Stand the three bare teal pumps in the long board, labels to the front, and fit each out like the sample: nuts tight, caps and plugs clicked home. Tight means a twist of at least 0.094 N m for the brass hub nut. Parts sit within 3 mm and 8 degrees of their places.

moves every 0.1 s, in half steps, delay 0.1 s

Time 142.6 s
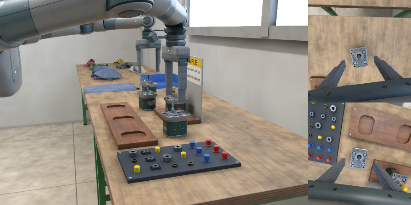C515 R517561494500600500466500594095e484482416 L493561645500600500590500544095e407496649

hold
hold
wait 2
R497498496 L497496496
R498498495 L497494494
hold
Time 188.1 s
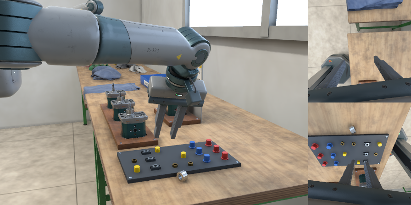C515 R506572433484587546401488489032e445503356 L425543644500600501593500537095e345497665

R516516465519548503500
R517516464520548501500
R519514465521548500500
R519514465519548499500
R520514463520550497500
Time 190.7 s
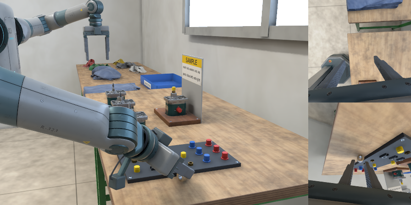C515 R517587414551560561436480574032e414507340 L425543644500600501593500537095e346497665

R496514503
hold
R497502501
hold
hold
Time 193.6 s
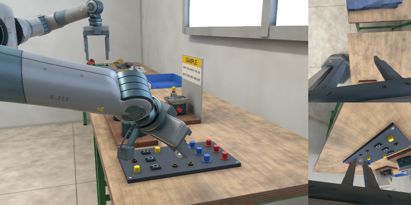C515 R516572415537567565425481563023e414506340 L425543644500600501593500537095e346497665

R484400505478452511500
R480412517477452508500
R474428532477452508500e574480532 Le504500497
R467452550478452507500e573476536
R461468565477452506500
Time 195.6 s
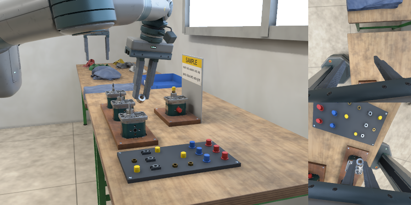C515 R488554469481598510412488454023e470490382 L425543645499600501593500537095e346498665

R460502594484454483500
R462502593487452482500
R464502594487452482500
R466502595488452480500
R465502597490454481500e533472639
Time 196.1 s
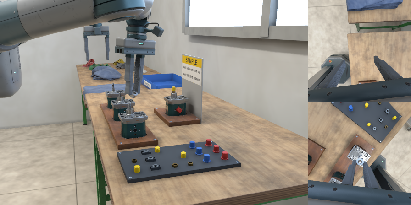C515 R481554487492599495430490429023e481484406 L425543645500600501593500537095e345498665

R465502597491454479500
R465502597492454480500
R465502597493452478500
R465500597494452477500
R466500599496452478500
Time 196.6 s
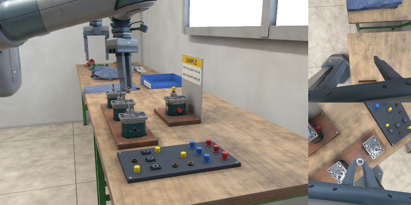C515 R474555507508599487455492411023e486479433 L425543645500600501593500537095e345497665

R465500601499454477500
R466500602499454477500e485480623
R466500602501454476500
R466500604501452476500
R464500603503452477500
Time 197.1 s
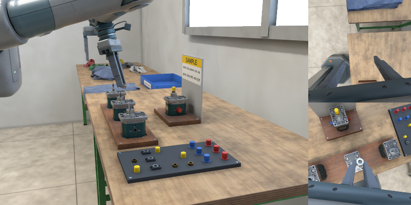C515 R468555527528596490484495401023e485475458 L425543645500600501593500537095e346497665

R463500605505452478500
R465500606507454479500
R464498607508454477500
R464498607509452478500
R461498608509452478500
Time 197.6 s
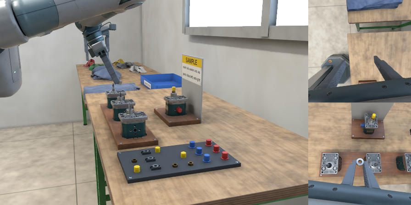C515 R462556548543590504515497401023e479474478 L425543645500600501593500537095e346497665

R462498607511452479500
R463500600513456480500
R467504589514458482500
R475512564512466486500
R482516538509474491500
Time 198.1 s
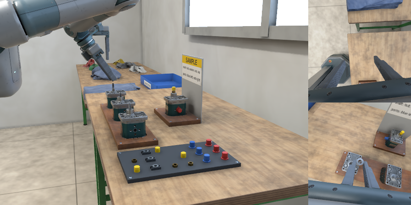C515 R455556569551582525545499411023e474475491 L425543645500600501593500537095e346497665

R492514516
R495508504504492497500
hold
hold
hold
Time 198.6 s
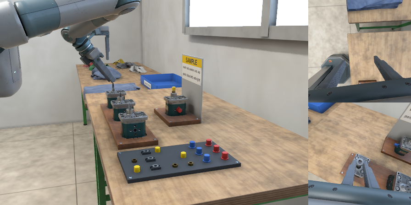C515 R453559575551579534555501416023e473477493 L425543645500600501593500537095e346497665

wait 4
R498498495498500499500
hold
hold
R499496497500500500500
hold
hold
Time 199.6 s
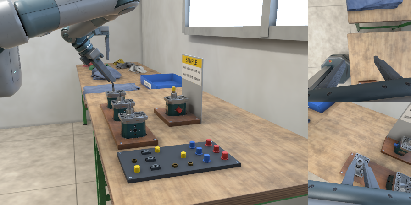C515 R453559574551579533555500416023e473477493 L425543645500600501593500537095e346497665

R497500496
R496504498
R496510498
R496514498
R499520497
R499522497
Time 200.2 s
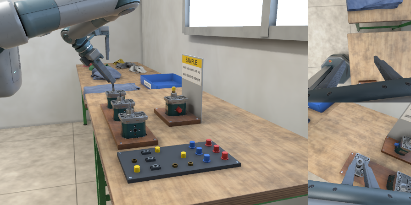C515 R453560574551579533555500416023e473478494 L425543645500600501593500537095e346497665

R499524497
R498524499
R496526498
R497526496
R499520497
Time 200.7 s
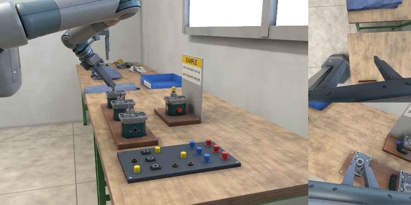C515 R453565574551579533555500416023e473481495 L425543645500600501593500537095e346497665

R499516497
R499510497
R499508497
hold
hold
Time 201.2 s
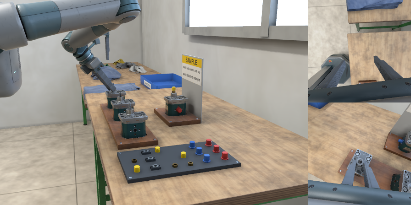C515 R453569574551579533555500416023e474483496 L425543645500600501593500537095e346497665

hold
hold
R499498497500500500510
R499498497500500500509
hold
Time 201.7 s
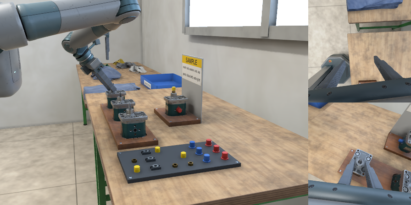C515 R453569574551579533555500416033e474484496 L425543645500600501593500537095e346497665

hold
R497486496
R497466496498502504500
R497436494496502507500
R497406492493504512500
R504394471490506515500
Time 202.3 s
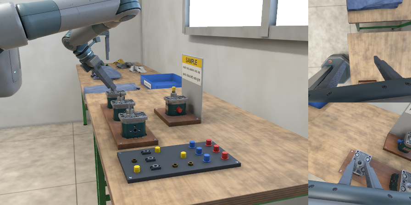C515 R453565574550580532554500416032e474481495 L425543645500600501593500537095e346497665

R514402439488506519500
R526430403488506519500
R535464378490506519500
R541490363491506518500
R543504358491506518500e540504360
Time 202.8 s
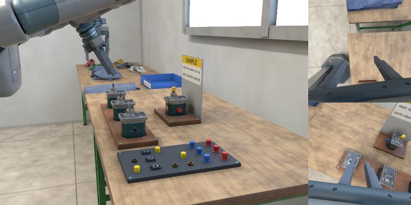C515 R456549562541588525551500414032e478470479 L425543645500600501593500537095e346497665

R544510356489506517500
R542512355489506517500
R542512355489506517500
R542512355491506518500
R544512356491506518500
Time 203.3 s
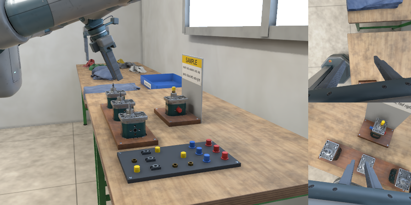C515 R465551535532593518548500412032e485472450 L425543645500600501593500537095e346498665

R544512356491508518500
R544510356490508515500e484522349
R544510356491508513500e475520351
R544510356492508511500
R544510356493510512500
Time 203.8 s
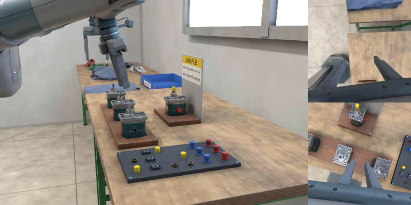C515 R474553507522597511544500410032e483477419 L425543645500600501593500537095e345498665

R544510356494510511500
R546510357494510511500
R545510359494508511500e437530370
R545510359494508511500e433528379
R543512358494510511500e430528388
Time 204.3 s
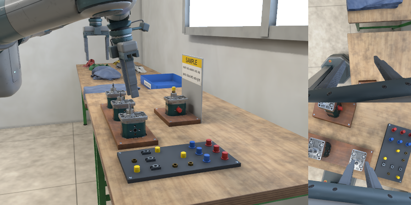C515 R483556479514599506538500408032e473483390 L425543645500600501593500537095e345497665

R545516359494510511500e432534401
R539538371494510511500e441538419
R532568392495510513500
R521596425495510513500
R510612455494510511500
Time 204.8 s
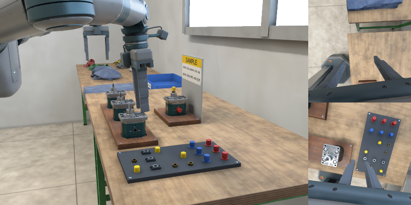C515 R492561453507600503532501405032e460490371 L425543645500600501593500537095e345498665

R501606480495508509500
R497586492497506505500
R497558496
hold
hold
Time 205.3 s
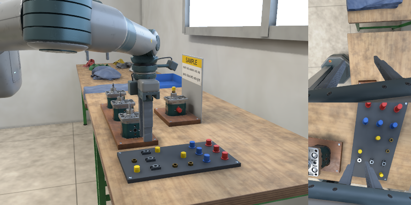C515 R493580448500600500527500404032e461498370 L425543645500600501593500537095e346498665

hold
R497500501
hold
hold
R497508501500502500494
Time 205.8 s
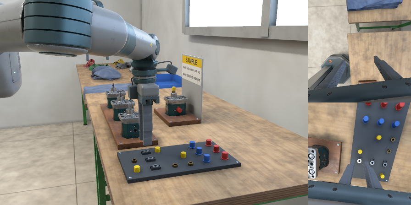C515 R493582448500600500527500404032e461499370 L425543645500600501593500537095e346498665

R497516501e507500508
R499526502
R500530500500500500500
R498532499
R498530499
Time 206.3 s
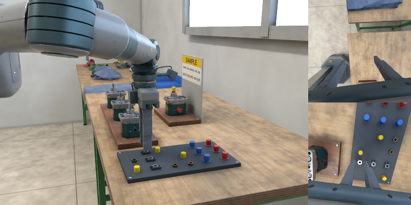C515 R493586448500600500526500404026e462500371 L425543645500600501593500537095e346498665

R498522499
R498510499
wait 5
R498500499
hold
hold
R500498500500500500474
